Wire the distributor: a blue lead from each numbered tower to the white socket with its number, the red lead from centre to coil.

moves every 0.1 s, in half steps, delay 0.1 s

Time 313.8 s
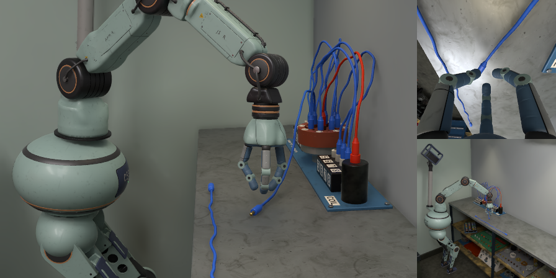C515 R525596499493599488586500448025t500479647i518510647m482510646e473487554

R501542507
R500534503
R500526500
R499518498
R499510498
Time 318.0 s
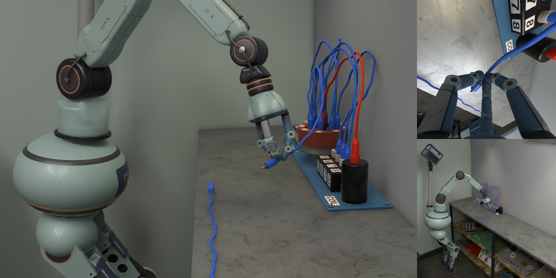C515 R539579515528591470551459424001t500486646i503503647m494504643e463468571

R530472535502518463500
R530474538505518461500
R527476537508516461500
R527478535509512463500
R529480533512510463500
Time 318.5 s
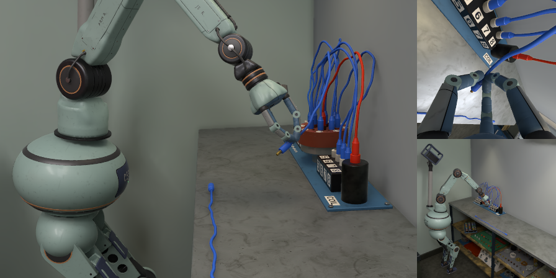C515 R547571525554578467522450416001t500486646i503503647m494504643e458463577

R528484536513510462500
R530486538515508461500
R528486536518504461500
R527488535519502462500t500519490i477485481m515491490
R527490532519502465500t500517491i479486483m513492492
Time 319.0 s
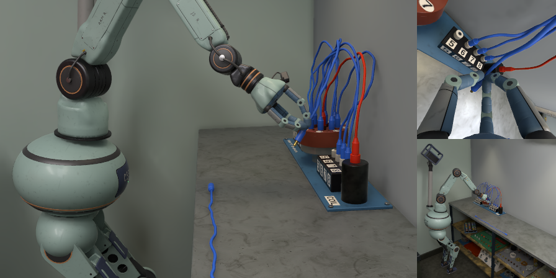C515 R556566534576559473499459409001t500486646i503503647m494504643e459463578

R527494532519500465500
R527496532521498466500m513492491
R527494532523496464500t500521488i475484478m517490487
R527496532524494463500t500520489i475484479m516490488
R528500529521494466500t500519490i477485481m515491490
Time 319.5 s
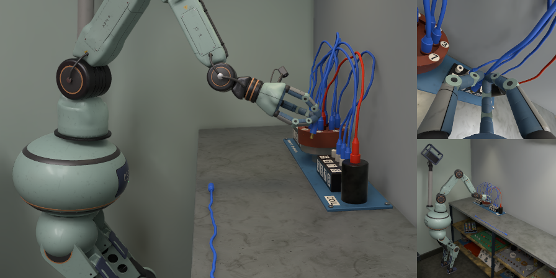C515 R564564543592534484490481402001t500486646i503503647m494504643e466469576

R530506525518494471500t500522487i473483476m518489486
R532512518516494478500
R537520512510496484500t500518490i477485481m514491490
R535524506505498491500t500517491i479486483m513492492
R528526501
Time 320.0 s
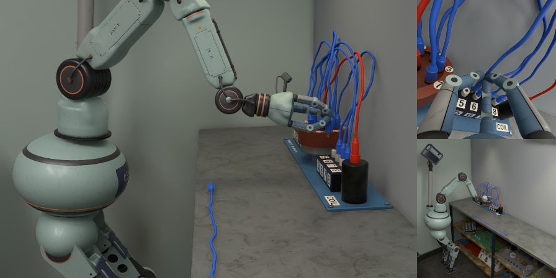C515 R574568548598518491492494401001t500486646i503503647m494504643e475479573

R519522498
R510514500m513492491
R503508500
hold
hold
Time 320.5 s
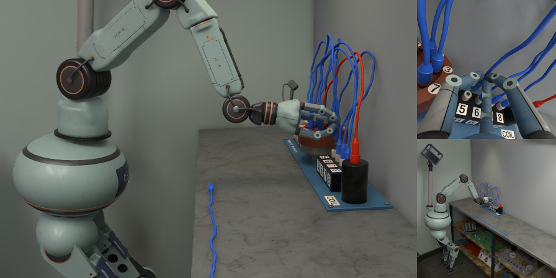C515 R576571548598518491492495401001t500486646i503503647m494504643e478483572

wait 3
R497508502500500497500
R494514505501500494500
R497514505
R501512502
R504512499
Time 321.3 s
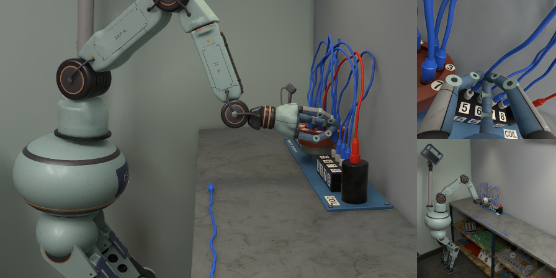C515 R576573548598516491491495400001t500486646i503503647m494504643e480485572

R505512496
R503512498
R502512499
R500512500
R498512501t500521488i475484478m517490487
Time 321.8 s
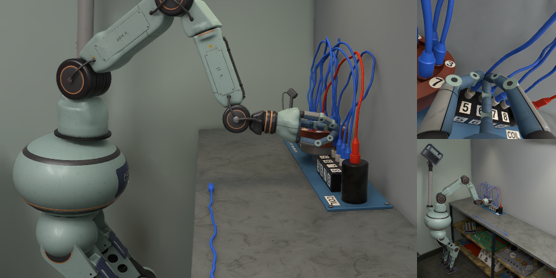C515 R576576548598515491491495400001t500486646i503503647m494504643e482488571

R498512501t500524485i471482473m521487483
R498510501501500502500t500527483i468480468m524485480
Rt500530479i465478462m527484475
Rt500533476i462477457m529482471
R500512500t500534475i461476454m531481469
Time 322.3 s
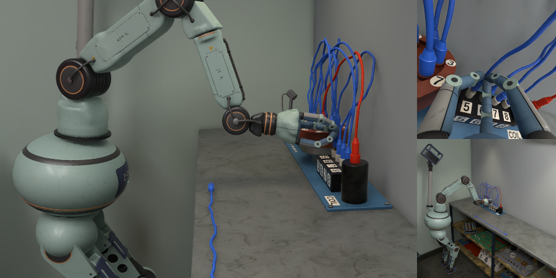C515 R576577548598515491491496400000t500487646i503503647m494504642e482488571

R500524500
R500534500
R498544501
R500552500m530481469
R500546497
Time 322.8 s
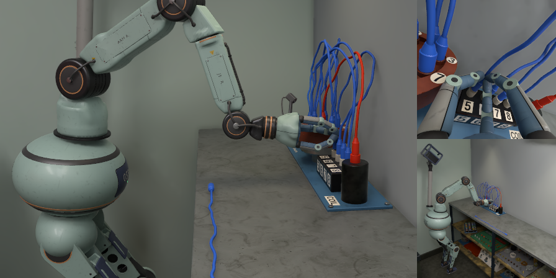C515 R576580548599513491492495400000t500487646i503503647m495505642e484492570

R500540497
R500522497
R500504497
R500502497
hold
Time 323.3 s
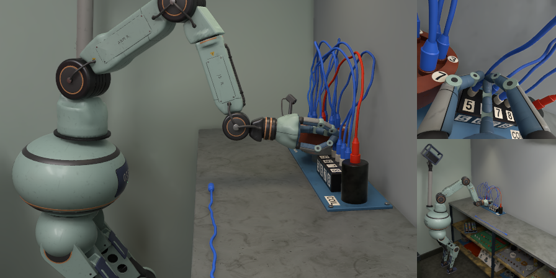C515 R576579548599514491492496400000t500487646i503503647m495504642e483490570

hold
hold
R499506498
hold
hold
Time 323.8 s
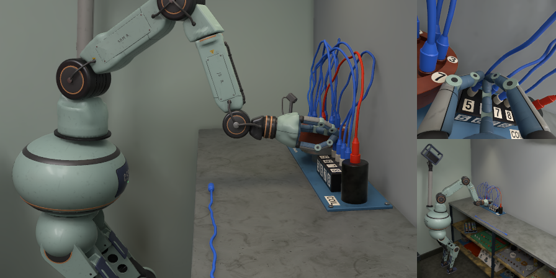C515 R576579548598515491492496400000t500487646i503503647m495504642e483490570

R499504498t500530479i465479462m527484474
R499502498t500515490i484489483m512492490
R499500498t500498499i507503498m494503502
Rt500493500i515507500m488506504
R494500499t500492501i517507501m488506505
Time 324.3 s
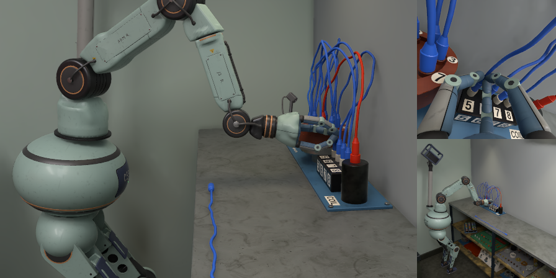C515 R576579548598515491492496400005t500485645i505505645m492505643e483490570

R486496501t500493501i515506501m492504503
R470492501t500498501i505502501
R453490501501502504500i500500501
R444490500506506511500
R441490496508510517500t500501500
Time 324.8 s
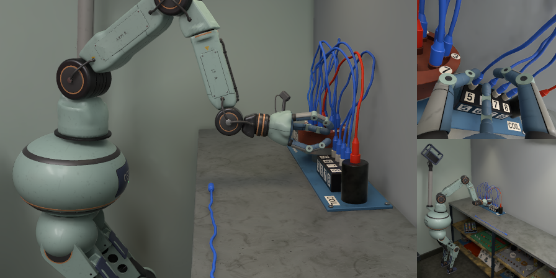C515 R568577548598518490490496401027t500479647i519511647m482510647e478483571

R441494493511514524500
R440498488517520532500
R442500487520524535500
R441502486521526534500
R441502486523526533500
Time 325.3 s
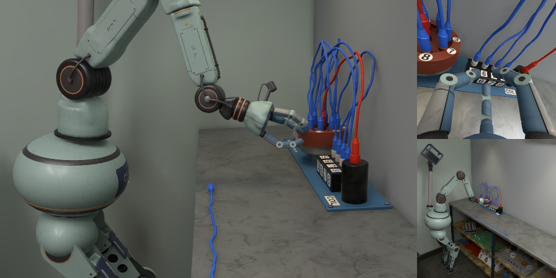C515 R552577546587544479473506404025t500479647i518510647m482510647e465468577

R442502484523528533500
R443502486522528531500
R443500486523530530500
R445500485524530527500
R448502485524530524500
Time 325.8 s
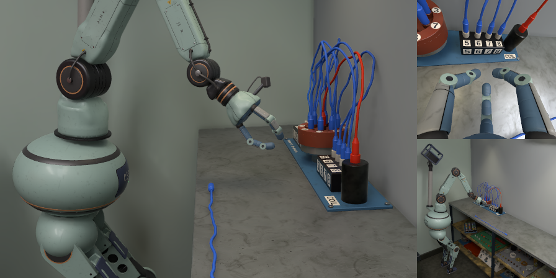C515 R535578542564571471446515417025t500479647i518510647m482510647e453459582

R448502485525532526500
R445502482528534526500
R442502482528536526500
R442504482531536527500
R443504479531538527500
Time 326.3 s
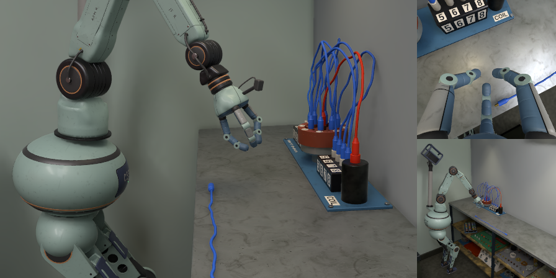C515 R519579538536590476420518443025t500479647i518510647m482510647e447456581

R444504480532540525500
R441504480535542529500
R441504480537542527500
R447510481534538524500
R458516485529532521500
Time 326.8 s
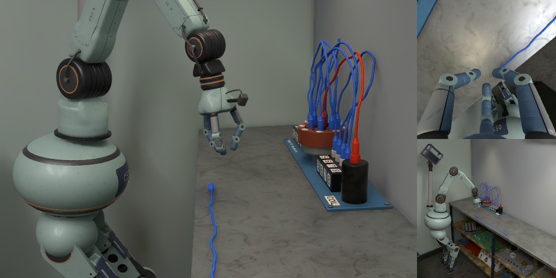C515 R502580534509600499402509483025t500479647i518510647m482510647e449458574

R469524489522524516500
R479532493515516509500
R489530496508510507500
R496522498
R500514500500500500500
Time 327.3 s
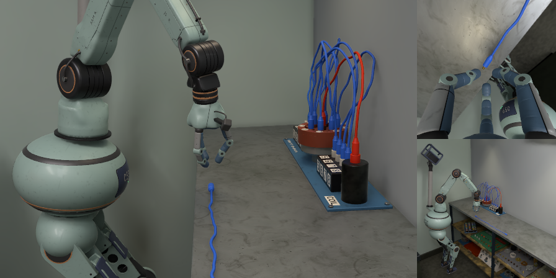C515 R496587532500599514400500501025t500479647i518510647m482510647e453463567

hold
hold
R499502498
R499510496
R498520491500498500500
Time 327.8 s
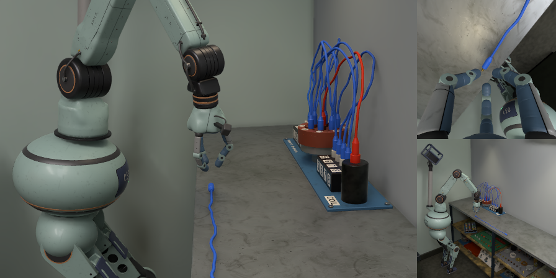C515 R495589532500599514400500501025t500479647i518510647m482510647e454463566

R498534484
R498546478500498500500
R498548481
R497544490500498500500
R498536494
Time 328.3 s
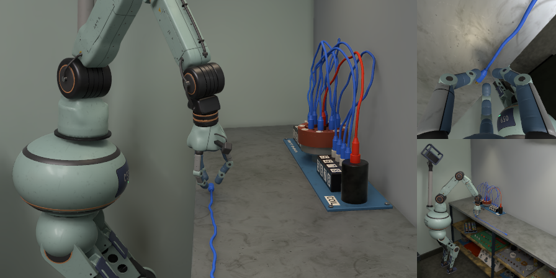C515 R495600528500599515400500499025t500479647i518510647m482510647e459470559

R499526498
R500518500
R500512503
R500508503
R500506503500500500500
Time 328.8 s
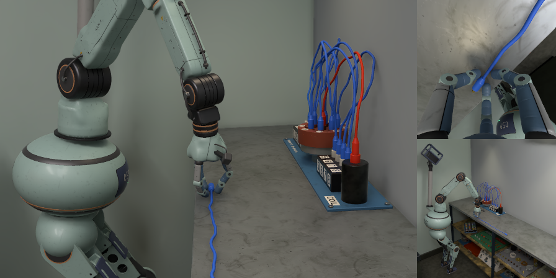C515 R495604527500599514400500498023t500479647i516509645m482510647e460472558

Ri503502502
hold
R501506502t500505500i499500502m504498500
hold
Rt500505500i498499502m505497500
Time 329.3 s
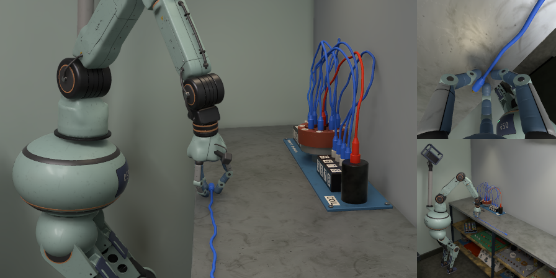C515 R495604527500599513400500498018t500483647i514508645m484509647e460472558

Rt500505500i498498501m505497500
Rt500501500i498498501m500499500
Ri497498501
Ri497498501
Ri497498501m500499499
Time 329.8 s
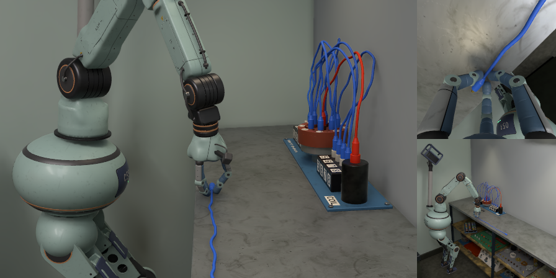C515 R495604527500599514400500498013t500484647i509505646m485509647e460472558

Ri497498500
Ri496498500
hold
Ri496498501
Ri496497500
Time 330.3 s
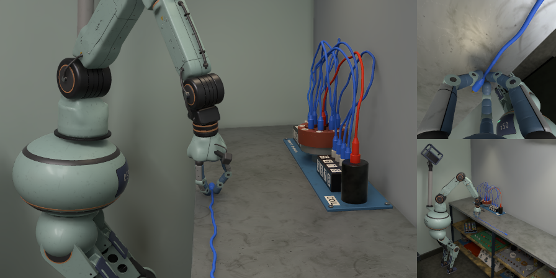C515 R495604527500599514400500498011t500484647i505504647m485509647e460472558

Ri500499500
Rt500515493i485491488m518489490
Rt500527483i471483472m532481475
Rt500535475i463478457m538478463
Rm530481469
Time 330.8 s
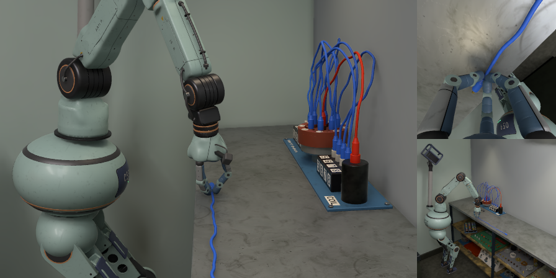C515 R495604527500599514400500498001t500487646i504503646m495504642e460472558

hold
hold
R498496501
R498488501
R499474506500498500500t500531478i465479461m527483473
